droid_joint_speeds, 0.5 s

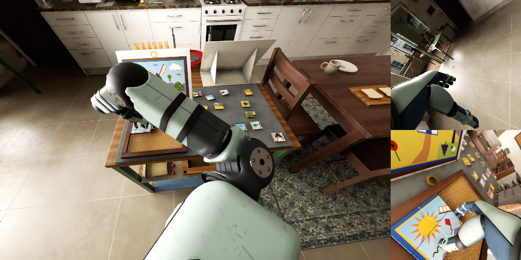R joints 120 -9 4 72 33 -66 119, 535 -216 45, 14 13 -98, -72 -66 -19, 59, tips 12 4 104, 20 75 105, 6 75 105, -8 36 48. L joints 170 63 37 111 75 -8 -42, 453 379 261, 0 0 -100, -99 -15 0, 81, tips 13 10 103, 18 -89 104, 3 -89 105, -11 -90 102. Torso joints 634. Base. Head -53 55. Camera 96 -57 576, 34 -46 -82, -80 -60 0

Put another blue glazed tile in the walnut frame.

[0.35, 0.18, 0.06, 0.54, 0.03, 0.24, -0.04, 0.23, 0.000, 0.000, 0.000, 0.000, 0.003, 0.000, -0.002, 0.006, 0.001, 0.000, -0.003, 0.012, 0.01, 0.00, 0.00, 0.01, 0.01, 0.00, 0.01, 0.00, 0.000, 0.000, 0.000, 0.000, 0.000, 0.000, 0.000, 0.000, 0.000, 0.000, 0.000, 0.000, 0.000, 0.000, 0.000, 0.000, 0.00, 0.00]
